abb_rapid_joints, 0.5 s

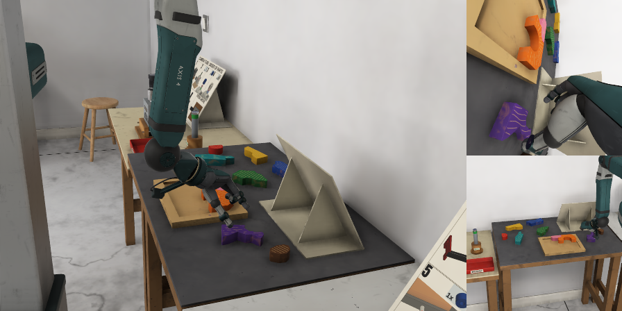R joints 76 79 110 -64 -54, 165 -482 61, -36 -55 -75, 82 -58 3, 52, tips 15 1 125, 15 92 126, 6 43 74. Torso joints 909. Base. Camera -729 -281 557, 91 -19 -36, -19 -98 4
MoveAbsJ [75.5,79.0,110.0,-63.6,-54.0], vmax, fine, tool0;
g_MoveTo 51.7;
Set_thumb [15.2,1.1,124.7];
Set_index [15.2,92.3,125.7];
Set_middle [5.7,43.3,74.2];
Set_torso [908.5];
Set_base [0.0,0.0,0.0];

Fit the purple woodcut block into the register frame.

MoveAbsJ [76.4,80.7,108.8,-64.4,-57.7], vmax, fine, tool0;
g_MoveTo 51.6;
Set_thumb [15.2,1.2,124.8];
Set_index [15.2,92.5,125.6];
Set_middle [5.7,43.3,74.3];
Set_base [-0.1,0.0,0.0];
